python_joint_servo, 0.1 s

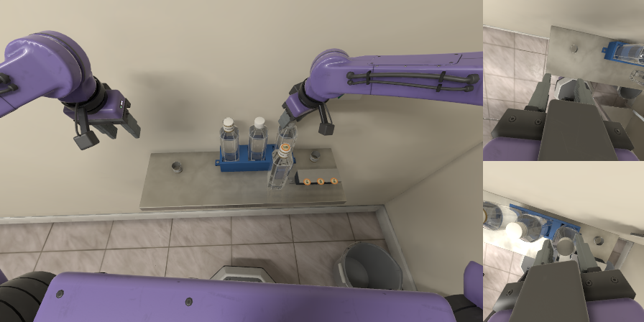R joints 126 33 48 103 -57 -56 40, 555 -115 231, 28 18 -94, 55 -84 0, 42. L joints 118 78 77 127 -51 -110 89, 432 295 302, 21 1 -98, 9 -100 0, 44. Torso joints 784. Base. Head 3 59. Camera 118 3 704, 52 3 -85, 5 -100 0
right.servo_j([2.196, 0.572, 0.835, 1.795, -0.997, -0.970, 0.691])
right.gripper.move(0.042)
left.servo_j([2.053, 1.360, 1.342, 2.216, -0.889, -1.922, 1.555])
left.gripper.move(0.044)
torso.move(0.784)
base.move(0.000, 0.000, 0.000)
head.move(0.051, 1.021)

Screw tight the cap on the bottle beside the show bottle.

right.servo_j([1.987, 0.685, 1.054, 1.657, -0.785, -1.165, -0.143])
left.servo_j([2.052, 1.361, 1.341, 2.215, -0.891, -1.921, 1.553])
head.move(0.049, 1.021)
